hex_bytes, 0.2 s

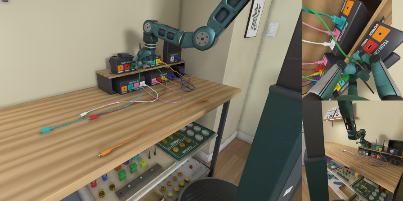R -73 227 948, -47 71 52, -48 -70 53, 16, tips 0 29 105, 8 5 150, -8 5 150. Base. Camera 370, 0 42 91, 100 -1 0

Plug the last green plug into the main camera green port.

80081180A800800800DFC800800800800800800800800800800800800
